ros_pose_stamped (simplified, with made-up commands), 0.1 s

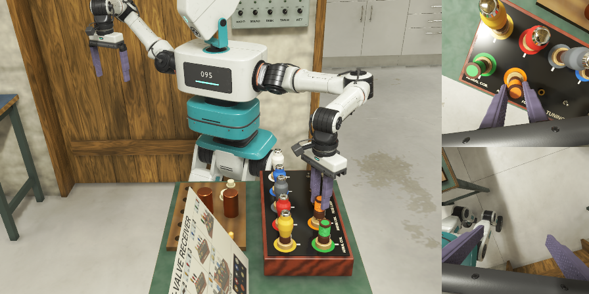R 254 -359 1146, 0 0 -100, 0 -100 0, 128. L 426 533 956, 0 0 -100, -49 -87 0, 30. Base. Camera 1426 815 1724, -74 -45 -50, -49 87 -5
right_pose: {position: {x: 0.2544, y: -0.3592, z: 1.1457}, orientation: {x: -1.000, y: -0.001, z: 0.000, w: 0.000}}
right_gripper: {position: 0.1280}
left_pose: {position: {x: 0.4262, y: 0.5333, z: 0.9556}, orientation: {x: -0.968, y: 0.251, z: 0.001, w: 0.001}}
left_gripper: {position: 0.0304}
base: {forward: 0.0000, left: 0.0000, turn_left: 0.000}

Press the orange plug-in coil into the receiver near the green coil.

left_pose: {position: {x: 0.4262, y: 0.5333, z: 0.9505}, orientation: {x: -0.968, y: 0.251, z: 0.001, w: 0.001}}
left_gripper: {position: 0.0204}
